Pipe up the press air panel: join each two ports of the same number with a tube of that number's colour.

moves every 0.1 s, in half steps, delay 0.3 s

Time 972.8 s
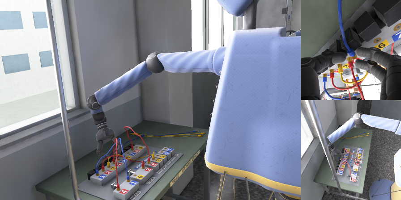C516 R438682593532584455594477523020t500478659i515520660m485521660e510553628

R503498495
R505498494
R503500497
R501502497
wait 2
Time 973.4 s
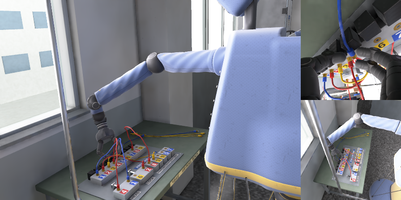C516 R438683593532584455594477523020t500478659i515520660m485521660e510553628

R503496497i500500501
R505494496
hold
R503500497
R501502497
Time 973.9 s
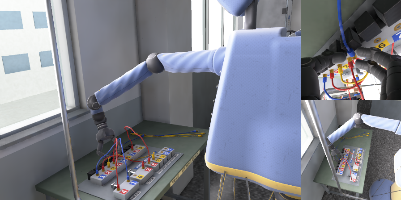C516 R438682593532584456594477523020t500478659i515520660m485521660e510553629

hold
hold
Rt500504500i500496500m500496500
Rt500505500i500495500m500495500
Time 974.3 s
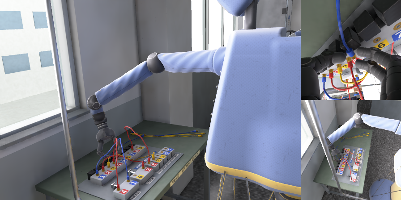C516 R438683593532584456594477523020t500478659i515521660m485521660e510553628

Rt500505500m500495500
Rt500504500i500495500m500495500
Rt500503500i500495500m500495500
Rt500503500i500495500m500495500
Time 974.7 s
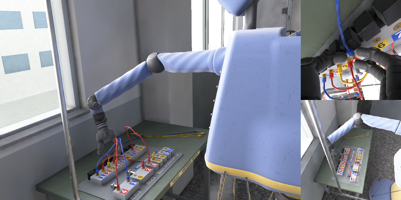C516 R438683593532584456594476523012t500483659i515518660m485516660e510553628

Rt500503500m500495500
Rt500504500i500496501m500495500
Rt500499500i500495501m500496500
Rt500507495i500494497m500495496
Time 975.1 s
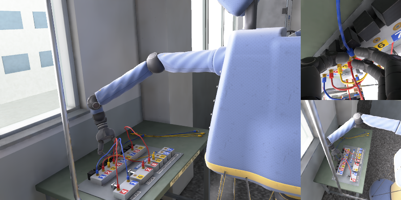C516 R438682593532584456594476523005t500486659i515515660m485511660e510553628

Rt500515489i500487493m500489492
Rt500521484i500482489m500485489
Rt500519486i500481489m500490494
Rt500519487i500479489m500490494
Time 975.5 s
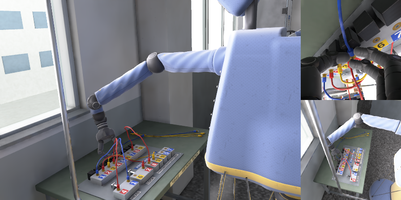C516 R438682593532584456594476523000t500489658i515515660m485504656e510553628

Rm500490494
R503500495
Ri500478489m500490494
hold
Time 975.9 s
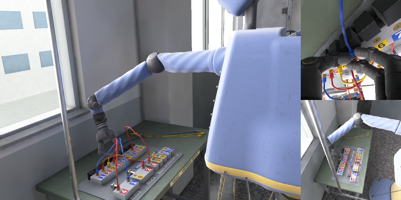C516 R438683593532584456594476523000t500491657i515516659m485501656e510553628

hold
hold
hold
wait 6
Rt500518487i500478487
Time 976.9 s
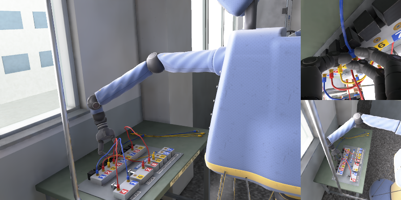C516 R438682593532584456594476523000t500491657i515516660m485500656e510553628

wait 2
Rt500514492i500483492m500493496
Rt500504498i500494498m500498499
Rt500499500i500501500m500501500
Rt500498500i500502500m500502500
Rt500497499i500504500m500503499
Rt500496499i500505501m500506500
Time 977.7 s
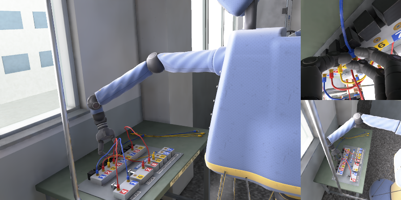C516 R438682593532584456594476523000t500490658i515516660m485500657e510553628

Rt500492500i500509501m500515502
Ri500510501m500514503
Ri500509501m500511503
Rt500498501i500506501
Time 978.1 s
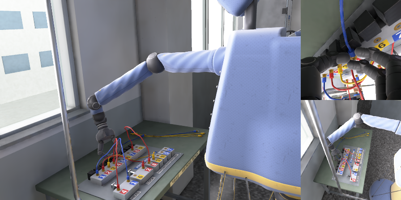C516 R438683593532584456594476523004t500486657i515519659m485505656e510553629

Ri500501501
Ri500495500
R501498497i500492500m500501501
Ri500492500
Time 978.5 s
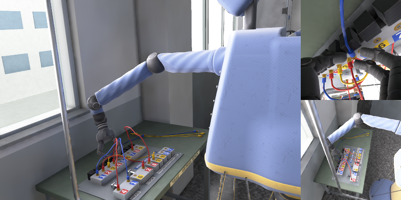C516 R438683593532584455594477523021t500480658i515529660m485518659e510553629

Rt500501500i500498499m500499500
Rt500506497i500495497m500495498
R501498497t500510495i500492495m500492496
R503494495t500508496
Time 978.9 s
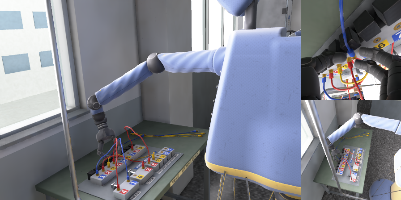C516 R439683593532584455594477523019t500479658i515524662m485518660e510553629

R504492492t500495503i500494500m500505502
R503494495t500492504i500495500m500507503
R503500497
Ri500500501
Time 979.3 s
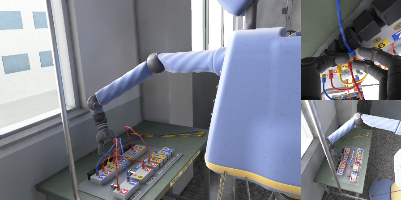C516 R439683592532584455594477523006t500488654i515522659m485512657e511553629

Ri500501500
hold
R501496497t500502500i500499500m500499500
R501498497t500505500i500496500m500495500
hold
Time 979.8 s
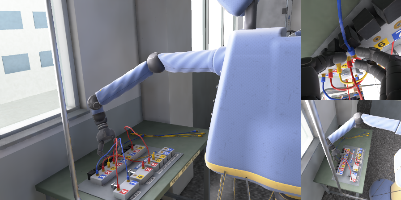C516 R439683592532584456594477523016t500480658i515519660m485519660e511553629

R504500499t500504500i500496500m500495500
Rt500503500i500496501m500495500
R501500497t500503500i500496501m500495500
Rt500503500i500496501m500495500
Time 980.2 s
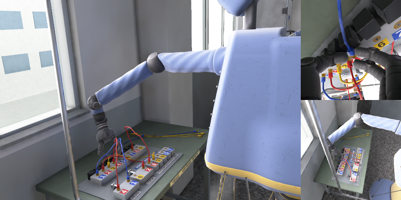C516 R439683592532584456594476523009t500484658i515516659m485515660e511553629

Rt500500499i500499500m500498500
R501500497t500508494i500492496m500494496
R501498497t500516489i500486492m500488492
R501494497t500520486i500481489m500485490
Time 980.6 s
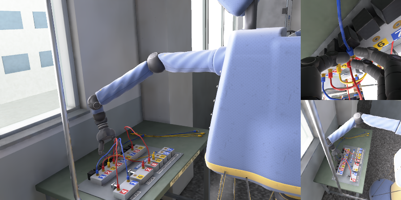C516 R439682593532584456594476523003t500487659i515515660m485509660e511553629

R501492496t500518487m500491495
R503490495t500516489i500482491
R503488497t500513492i500484493m500496498
Rt500509494i500487494m500498499
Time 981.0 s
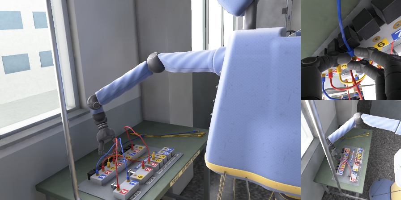C516 R439682593532584456594476523000t500490657i515515659m485501655e511553629

Rt500507495i500488495m500499500
hold
R501496497
hold
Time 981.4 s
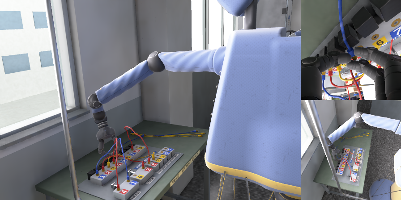C516 R439681592532584456594477523000t500490658i515515660m485502656e511552630

R500488500506500505500t500506496i500490496m500501500
R497478503514500510500t500505497i500491496m500501501
R494474506519498515500t500504498i500492497m500502501
R490476507525494519500
R484482509527488525500
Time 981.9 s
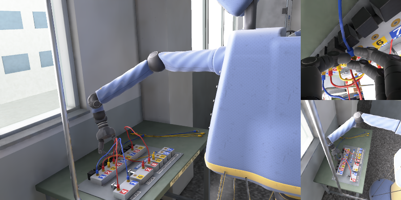C516 R439679593530586458595478523000t500489658i515514660m485502657e514549633

R480488510527484527500
R479492513528482529500
R479494513528482531500t500506497i500491496
R479492515527484532500t500507496i500491495m500499500
